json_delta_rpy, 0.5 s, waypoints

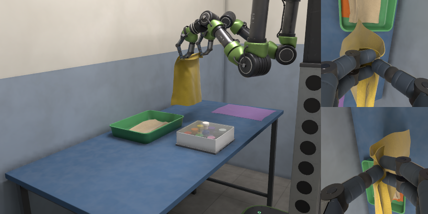R 519 -98 393, 43 0 -90, -90 0 -43, 0, tips 0 3 142, 12 15 145, -12 15 145. L 520 96 392, 42 0 -91, 91 0 42, 0, tips 0 5 141, 12 -7 145, -12 -8 144. Base. Camera -362 1469 555, 58 -77 -26, -80 -59 -3

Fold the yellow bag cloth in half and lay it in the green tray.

{"right": {"position": {"x": -0.2, "y": -0.4, "z": 0.0}, "rotation": {"roll": -0.1, "pitch": 0.0, "yaw": 0.0}, "thumb": {"thumb_x": 0.0, "thumb_y": 15.4, "thumb_z": -9.8}, "index": {"index_x": 0.0, "index_y": -14.6, "index_z": -5.5}, "middle": {"middle_x": 0.0, "middle_y": -12.9, "middle_z": -4.4}}, "left": {"position": {"x": 0.0, "y": 0.2, "z": 0.1}, "rotation": {"roll": -0.1, "pitch": 0.0, "yaw": 0.0}, "thumb": {"thumb_x": 0.0, "thumb_y": -12.7, "thumb_z": -6.5}, "index": {"index_x": 0.0, "index_y": 13.2, "index_z": -6.3}, "middle": {"middle_x": 0.0, "middle_y": 12.8, "middle_z": -6.0}}, "base": {"forward": 28.9, "left": 133.3, "turn_left": 0.0}}
